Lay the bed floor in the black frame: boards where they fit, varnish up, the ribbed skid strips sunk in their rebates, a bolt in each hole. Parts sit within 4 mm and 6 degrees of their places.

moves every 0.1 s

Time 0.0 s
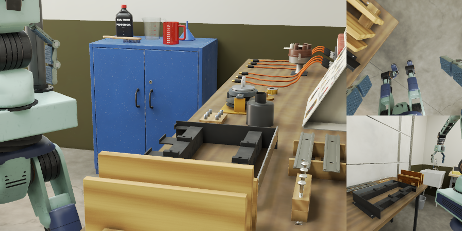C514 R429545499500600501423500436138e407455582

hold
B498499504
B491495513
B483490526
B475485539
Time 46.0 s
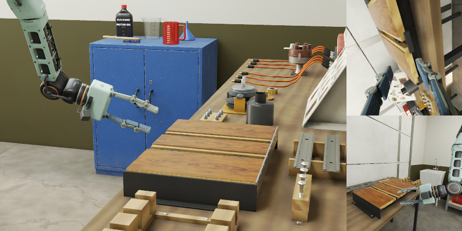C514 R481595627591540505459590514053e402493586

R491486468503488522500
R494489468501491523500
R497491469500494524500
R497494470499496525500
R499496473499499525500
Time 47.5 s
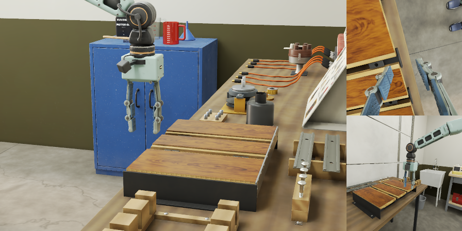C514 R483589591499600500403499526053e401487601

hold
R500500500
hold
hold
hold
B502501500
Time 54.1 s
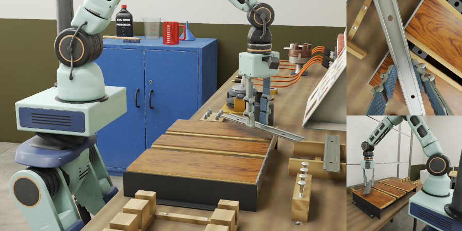C514 R557591612500600500420500439036e488468612

R470499511500477501500
R470500510500477501500
R470500510500477501500
R470500510500477501500e482491497
R473499510500478501500
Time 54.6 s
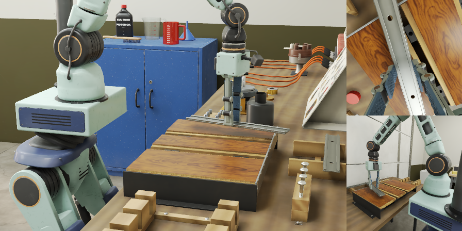C514 R541591618500600499455499411036e478461612

R476499508501481501500
R482500506501486501500
R488500504500491500500
R495499502500496500500
hold
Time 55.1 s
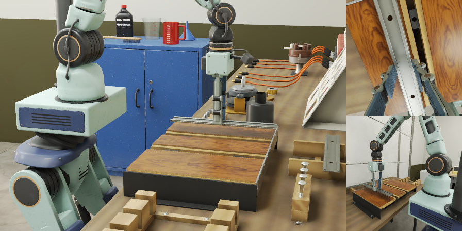C514 R534591620499600500473500404036e472459612

hold
R500500500
hold
hold
R497501495
R493503488
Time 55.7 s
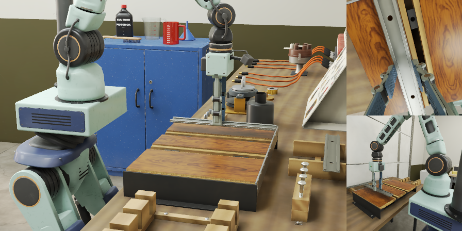C514 R533591619499600500473500404036e472459612

R490504482
R488505478
R490507482
R493508489
R497509495499499500500
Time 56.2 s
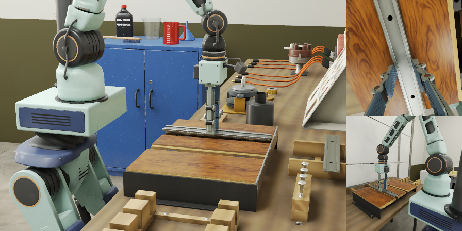C514 R528595610499600500473500404036e470459609

R499509498
R499506499
hold
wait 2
R499503498
R500503499
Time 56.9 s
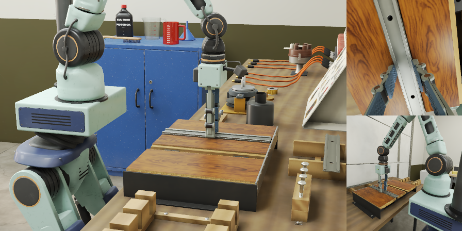C514 R528597610500600501474501403036e472459608

R500503500
hold
R500500501
R500500500
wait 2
R499500499
hold
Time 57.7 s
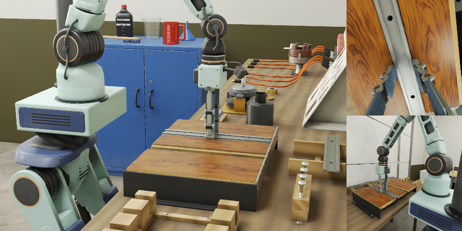C514 R528597610499600500474500403036e472459608

hold
hold
hold
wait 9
R500501500500500500510
hold
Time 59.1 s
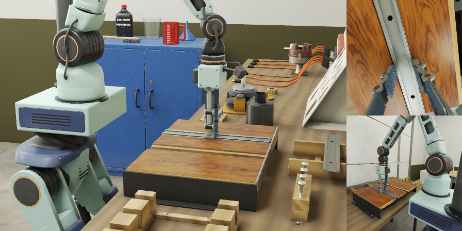C514 R528597609499600500474500403039e472459608

hold
hold
R500497500
R501488500500501500500
R508483498500505500508
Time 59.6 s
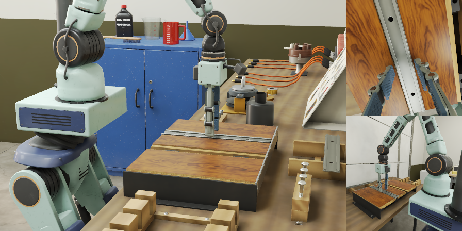C514 R528594609499600500473500404046e470459609

R521485496500512500500
R534491494500519500500
R542497493500523500500
R544500492500525500500
R545501492500525500500
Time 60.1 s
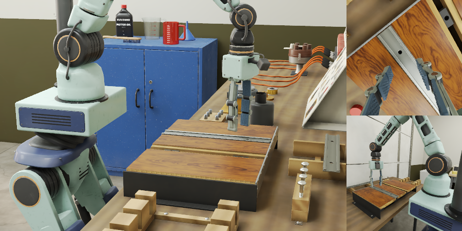C514 R549591606499600500437499422054e480463608

R545501492500525499500
R544501492500525499500
R545500492500526499500
R545501493500525499500
R545501493499525499500
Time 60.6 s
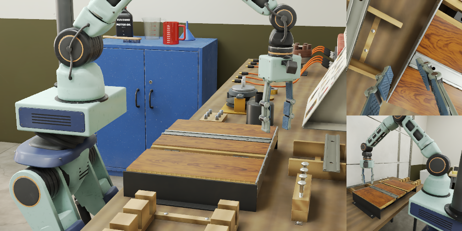C514 R573591602498600501408499461054e497475608

R545501492499525499500
R544501492500525499500
R545501491500526499500
R544501492500524499500
R542500493499522499500
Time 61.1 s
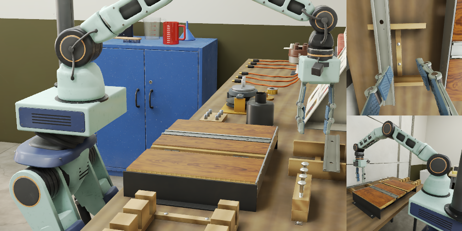C514 R597592598498600501400498507054e513495610

R536500493499520499500
R527500496500515499500
R517500497500509498500
R508499498
hold
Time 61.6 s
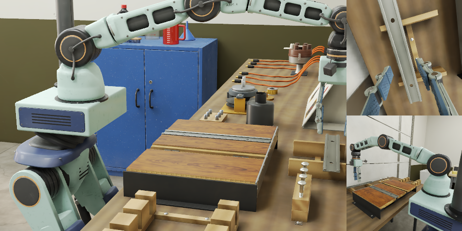C514 R608592597499600500404499526054e522512610

hold
R500507499500500500496
R500515500
R500519500
R500519500
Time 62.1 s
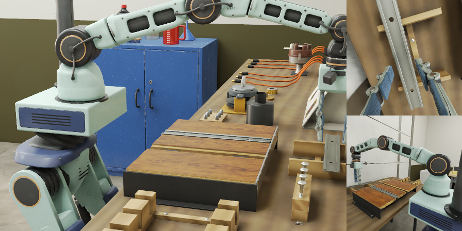C514 R608599597499600501404499526050e522514609

R501517499
R500514500
R500508500
hold
hold
R500500500500500500460
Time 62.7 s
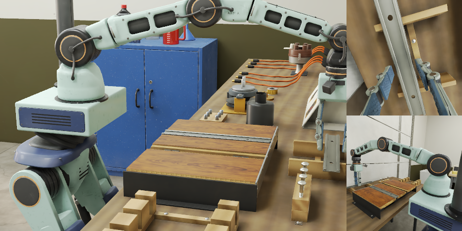C514 R608604596499600500404499526050e523516609

R500500500500500500460
R500500500500500500460
R500500500500500500460
hold
hold
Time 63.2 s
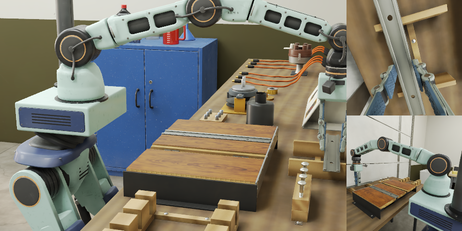C514 R608603596499600500404499526036e523516609

hold
hold
R500492500
R499482500
R493469499500496500500
